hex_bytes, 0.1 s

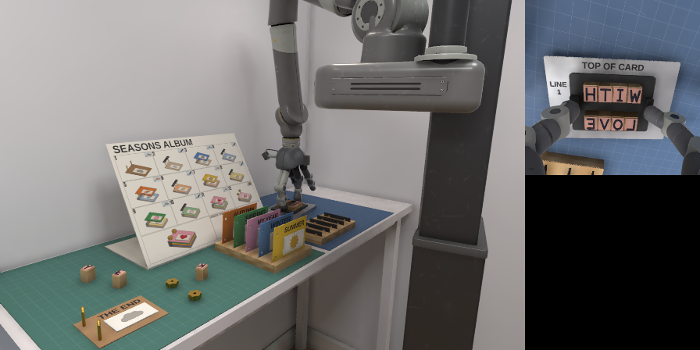R 96 326 1199, 1 100 3, 50 -3 87, 80, tips 0 -53 175, 30 125 157, 0 50 176, -30 125 157. Base. Camera 1176, 0 20 98, 100 -1 0

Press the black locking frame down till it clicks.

8058037FE8008008007BB80080F802800800800800800800800800800800800800
